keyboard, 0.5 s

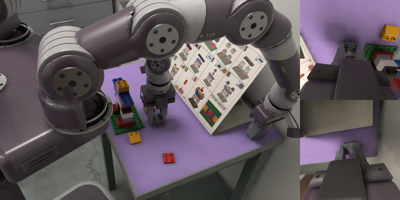R 334 628 570, -9 98 19, 90 0 44, 30. L 31 629 624, 0 100 0, -96 0 -26, 30. Base. Camera 649, 1 67 75, 100 -2 0

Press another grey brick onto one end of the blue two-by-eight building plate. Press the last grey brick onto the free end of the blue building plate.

R> a38 r29 s14 x30 L> a8 r39 w9 q18 x30
